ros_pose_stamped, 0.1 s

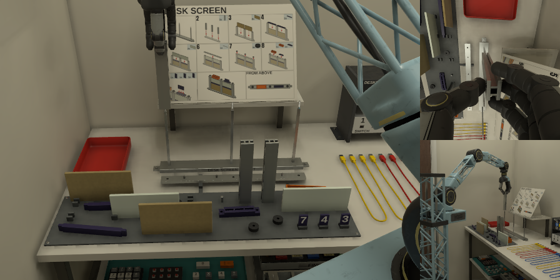R 918 71 409, 8 -3 -100, 90 -43 9, 16, tips 0 -17 176, 30 10 176, 0 23 180, -30 9 175. Base. Camera -116 449 761, 76 -39 -52, -46 -89 -1
pose: {position: {x: 0.9176, y: 0.0709, z: 0.4092}, orientation: {x: 0.846, y: 0.531, z: 0.026, w: 0.035}}
gripper: {position: 0.0165}
thumb: {thumb_x: 0.0000, thumb_y: -0.0171, thumb_z: 0.1761}
index: {index_x: 0.0303, index_y: 0.0099, index_z: 0.1759}
middle: {middle_x: 0.0000, middle_y: 0.0227, middle_z: 0.1796}
ring: {ring_x: -0.0303, ring_y: 0.0087, ring_z: 0.1753}
base: {forward: 0.0000, left: 0.0000, turn_left: 0.000}

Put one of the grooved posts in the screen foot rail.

pose: {position: {x: 0.9172, y: 0.0718, z: 0.3930}, orientation: {x: 0.846, y: 0.531, z: 0.026, w: 0.035}}
gripper: {position: 0.0016}
thumb: {thumb_x: 0.0000, thumb_y: -0.0100, thumb_z: 0.1731}
index: {index_x: 0.0303, index_y: 0.0110, index_z: 0.1759}
middle: {middle_x: 0.0000, middle_y: 0.0086, middle_z: 0.1746}
ring: {ring_x: -0.0303, ring_y: 0.0104, ring_z: 0.1760}
